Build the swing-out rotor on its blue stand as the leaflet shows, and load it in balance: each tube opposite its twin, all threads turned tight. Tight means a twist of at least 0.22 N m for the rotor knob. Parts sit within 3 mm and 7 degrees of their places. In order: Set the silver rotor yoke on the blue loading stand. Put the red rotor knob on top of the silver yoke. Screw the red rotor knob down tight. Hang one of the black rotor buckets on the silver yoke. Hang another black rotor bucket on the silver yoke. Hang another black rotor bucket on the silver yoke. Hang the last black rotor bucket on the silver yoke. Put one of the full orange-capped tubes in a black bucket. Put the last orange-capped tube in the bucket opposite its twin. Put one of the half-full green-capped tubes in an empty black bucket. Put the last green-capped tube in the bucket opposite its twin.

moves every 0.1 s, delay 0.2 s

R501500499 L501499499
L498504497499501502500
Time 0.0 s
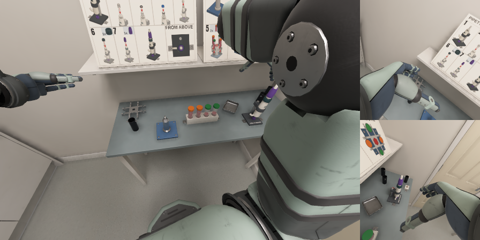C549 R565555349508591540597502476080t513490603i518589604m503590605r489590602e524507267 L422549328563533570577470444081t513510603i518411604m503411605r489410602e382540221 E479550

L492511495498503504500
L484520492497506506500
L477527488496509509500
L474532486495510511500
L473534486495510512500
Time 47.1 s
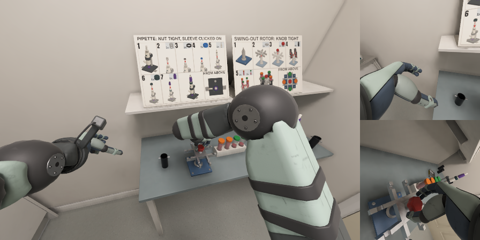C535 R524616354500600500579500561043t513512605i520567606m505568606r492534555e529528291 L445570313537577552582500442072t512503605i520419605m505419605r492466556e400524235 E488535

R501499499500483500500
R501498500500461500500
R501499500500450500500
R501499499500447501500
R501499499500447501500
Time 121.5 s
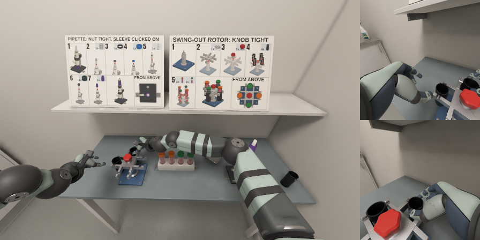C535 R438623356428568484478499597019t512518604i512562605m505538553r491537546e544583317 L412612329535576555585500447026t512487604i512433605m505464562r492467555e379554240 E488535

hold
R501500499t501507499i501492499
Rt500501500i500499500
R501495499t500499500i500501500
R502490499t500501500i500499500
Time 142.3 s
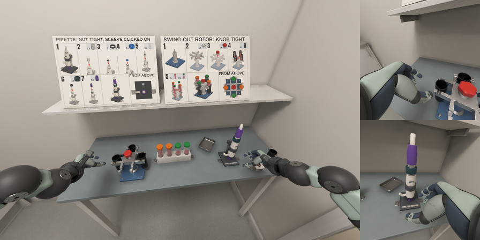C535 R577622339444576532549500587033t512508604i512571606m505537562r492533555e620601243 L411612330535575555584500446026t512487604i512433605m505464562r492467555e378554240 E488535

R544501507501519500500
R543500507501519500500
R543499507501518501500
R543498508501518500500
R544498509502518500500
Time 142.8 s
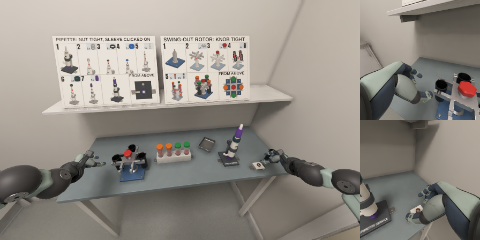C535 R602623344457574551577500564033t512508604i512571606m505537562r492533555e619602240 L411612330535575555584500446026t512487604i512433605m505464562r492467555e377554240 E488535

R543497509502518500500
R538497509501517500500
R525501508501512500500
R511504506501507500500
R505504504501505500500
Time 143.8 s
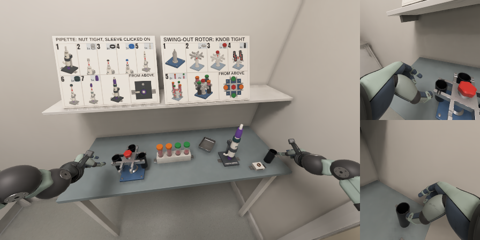C535 R630624352480572567596500528033t512508604i512571606m505537562r492533555e620598246 L411612330535575555584500446026t512487604i512433605m505464562r492467555e377554240 E488535

hold
R498499499
R497498499
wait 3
R496506503
R492512508t500502500
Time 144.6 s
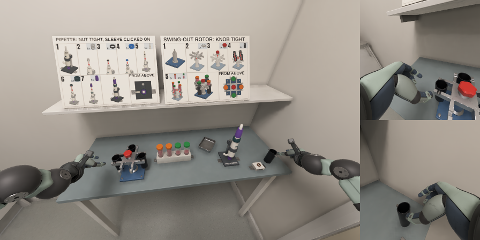C535 R630624352480572567596500528033t512508604i512571606m505537562r492533555e620598246 L411612330535575555584500446026t512487604i512433605m505464562r492467555e377554240 E488535

R492515512
R493516513t501507500i501495500m500500499r500501499
R495513511t500503500i500498499m500500501r500501500
R497509508t500505500i500496499m500500501
R498504503t500504500i500494500r500500501
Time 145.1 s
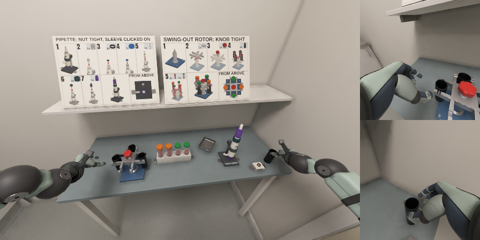C535 R626632358480572567596500528027t513512604i513568606m505537562r492534555e621595250 L411612330535575555584500446026t512487604i512433605m505464562r492467555e377554240 E488535

R499500500i500495500
Rt500503500i500495500
Rt500499500i499500500
R499498499t500504500i500495500m500500499r500500499
R499496499t500509499i501491499m500500497r500500497
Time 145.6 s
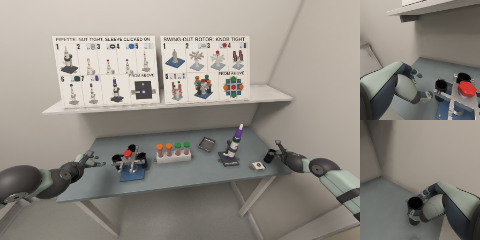C535 R626633360480572567596500528021t513516604i513563605m505537563r492534556e621593252 L411612330535575555584500446026t512487604i512433605m505464562r492467555e377554240 E488535

R499492499t501513498i502487498
R499485498500497499500m500500497r500500498
R496479497500493500500t501514497i501486497m500500497r500500498
R487473491500488500500r500500498
R477469484500484500500m500500497r500500498
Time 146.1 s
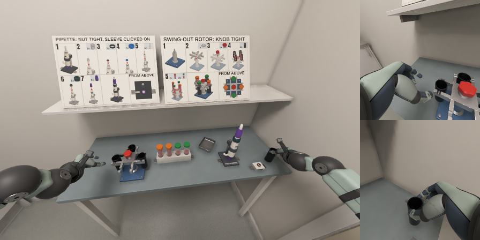C535 R626630360480572566596500530019t512517605i513562605m505537560r492534553e621593252 L411612330535575555584500446026t512487604i512433605m505464562r492467555e377554239 E488535

R468475480500482500500t502514497r500500498
R461484478500482501500
R457491479500481501500m500500498r500501498
R456495481500481500500
R454498482500481500500
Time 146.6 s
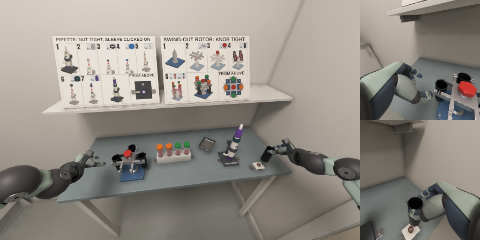C535 R611618351461572558583500556019t513517605i512562605m505537556r492534550e620598245 L411612330535575556584500446026t512487604i512433605m505464562r492467555e377554240 E488535

R453499483500481501500t501514497m500501498r500501498
R454499485500481501500
R453500487500481500500
R452500488500481500500
R452500489500481501500
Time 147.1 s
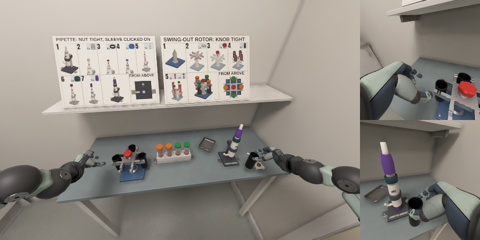C535 R586617342443572540558500582019t513517605i512562605m505538553r492536547e619601242 L411612330535575555584500446026t512487604i512433605m505464562r492467555e377554240 E488535

R452500490500481501500
R452500491500481501500
R452499491500481500500
R451499492500481500500
R451499493500482501500
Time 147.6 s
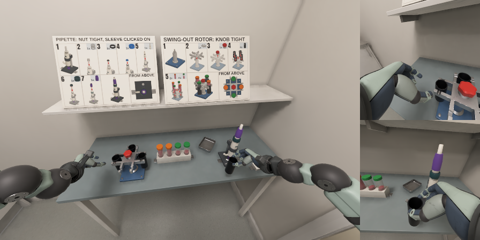C535 R556618335432572515521500598020t513517605i512562605m505538553r492536547e620597247 L411612330535575555584500446026t512487604i512433605m505464562r492467555e378554240 E488535

R451498493500482501500
R452498493500481500500t500514497
R451498493500482500500
R449497493500488501500
R447497492500494501500
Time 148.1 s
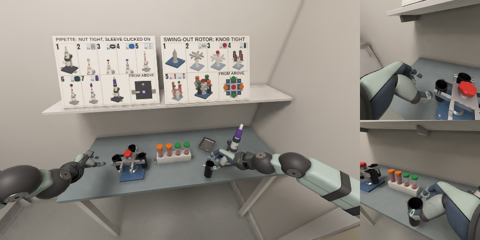C535 R529617331432572489485500599020t513517605i512562605m505538553r492536547e619583264 L411612330535575555584500446026t512487604i512433605m505464562r492467555e378554240 E488535

R446497491500497500500
R447497491
R446496490
R446496490
R446497490
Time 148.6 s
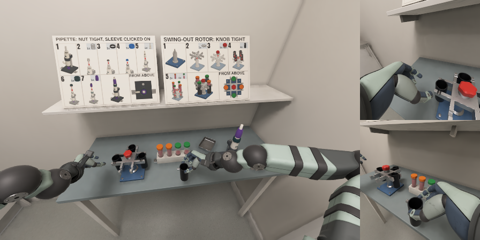C535 R499616326433572483476501597020t512517604i512562605m505538553r492536547e605564288 L411612330535575555584500446026t512487604i512433605m505464562r492467555e378554239 E488535

R446497490
R447498490
R447498490
R447499490
R448500490e441497508
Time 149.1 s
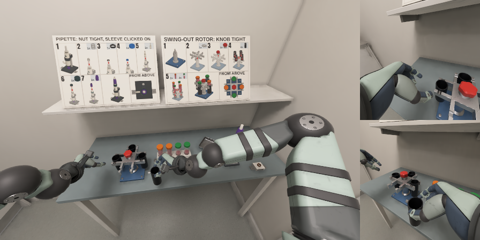C535 R470615322433572483476501597020t512517604i512562605m505538553r492536547e573550306 L412612330535575555584500446026t512487604i512433605m505464562r492467555e378554239 E488535

R449502491
R453505494
R469507499
R485506502
R495504503
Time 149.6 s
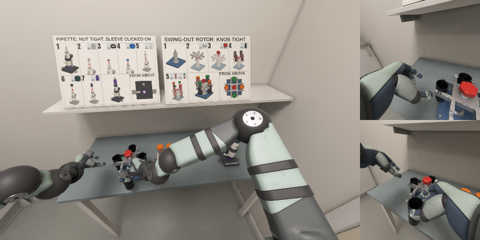C535 R442617318433572483476501597020t512517604i512562605m505538553r492536547e541548309 L412612330536575556584500446026t512487604i512433605m505464562r492467555e378554239 E488535

R498502502
hold
hold
R501500499
hold
